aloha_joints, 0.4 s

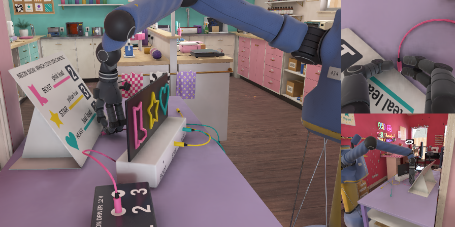R joints 118 26 -130 78 -76 21 34, 924 -323 17, 3 -17 -98, -20 96 -17, 19, tips 0 -21 158, 15 20 160, -15 20 160. Torso joints 504. Base. Camera 1203 697 391, -43 -85 -30, -89 46 -1
[2.055, 0.458, -2.272, 1.353, -1.318, 0.375, 0.585, 0.12, 0.000, -0.021, 0.158, 0.015, 0.020, 0.160, -0.015, 0.020, 0.160, 0.504, 0.000, 0.000, 0.000]

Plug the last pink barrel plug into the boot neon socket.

[2.053, 0.454, -2.288, 1.357, -1.297, 0.378, 0.595, 0.12, 0.000, -0.021, 0.159, 0.015, 0.020, 0.160, -0.015, 0.021, 0.160, 0.504, 0.000, 0.000, 0.000]
